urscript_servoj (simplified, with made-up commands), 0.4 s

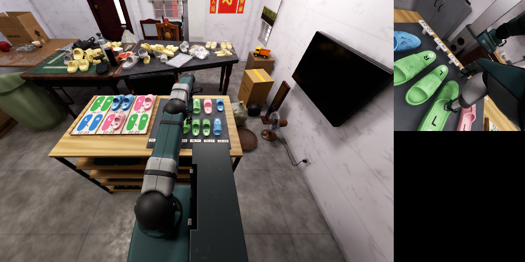R joints 96 70 35 114 170, -8 -563 98, 11 3 -99, -4 100 2, 76, tips 15 1 125, 21 92 126, 4 93 126. Torso joints 599. Base. Head -90 50. Camera -60 95 746, 0 -64 -77, -100 0 0
servoj([1.6753, 1.2295, 0.6053, 1.9816, 2.9653])
rq_move(52)
set_thumb([0.015, 0.001, 0.125])
set_index([0.021, 0.092, 0.126])
set_middle([0.004, 0.093, 0.126])
set_torso([0.599])
set_base([0.000, 0.000, 0.0000])
set_head([-1.5702, 0.8724])

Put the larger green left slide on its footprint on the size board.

servoj([1.6761, 1.2440, 0.5854, 1.9787, 2.9829])
set_index([0.021, 0.093, 0.125])
set_base([0.000, 0.000, 0.0002])
